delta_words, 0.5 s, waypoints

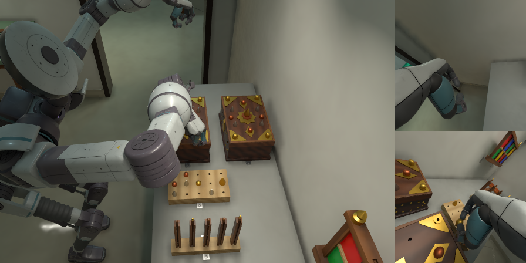R 8 958 805, 0 100 0, 62 0 -78, 5, tips 24 39 133, 27 74 135, 9 55 80. L -53 755 1363, -1 100 0, -72 0 -69, 10, tips 24 -37 133, 26 -79 135, 9 -54 93. Base. Camera 1130, 2 74 67, 100 -2 0

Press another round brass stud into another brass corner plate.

R right 39 up 7 away 42 tipaway 0 close 5t502514493i502488494m500500500 L right 0 tipaway 0 open 1t500501500i500500500m500500500 B500500500
